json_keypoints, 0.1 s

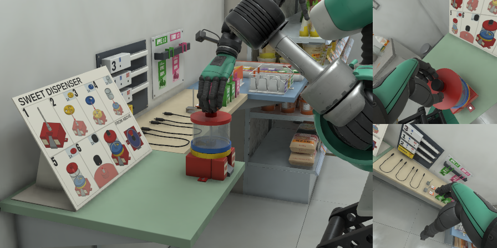R 406 -437 394, 0 0 -100, 100 0 0, 96, tips 15 -12 123, 21 106 124, 4 106 125, -13 107 122, -28 104 102. L 482 29 194, 0 -1 -100, -11 -99 1, 38, tips 15 -20 124, 21 -73 126, 4 -73 125, -13 -73 121, -27 -75 110. Base. Camera -22 1174 539, 43 -85 -30, -89 -45 -1
{"right": {"points": [405.6, -437.3, 513.7, 347.6, -437.4, 393.7, 463.6, -437.4, 393.7], "thumb": [14.9, -12.0, 123.1], "index": [21.1, 105.6, 124.2], "middle": [4.0, 106.3, 125.3], "ring": [-12.5, 106.7, 121.6], "little": [-28.1, 104.4, 102.2]}, "left": {"points": [481.5, 29.8, 314.1, 478.6, 0.3, 194.3, 484.9, 57.6, 193.9], "thumb": [14.7, -20.3, 124.3], "index": [21.0, -72.8, 125.8], "middle": [3.9, -73.3, 125.2], "ring": [-12.6, -73.4, 121.3], "little": [-27.4, -75.4, 109.6]}, "base": [0.0, 0.0, 0.000]}

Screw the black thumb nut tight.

{"right": {"points": [406.1, -437.1, 513.6, 348.0, -437.1, 393.7, 464.0, -437.0, 393.6]}, "left": {"points": [482.5, 30.2, 312.8, 494.5, 4.0, 192.7, 470.3, 56.6, 192.8], "thumb": [14.9, -20.4, 124.3], "middle": [3.9, -73.7, 125.2], "ring": [-12.5, -72.8, 121.3], "little": [-27.4, -75.6, 109.6]}, "base": [-0.1, 0.0, 0.000]}
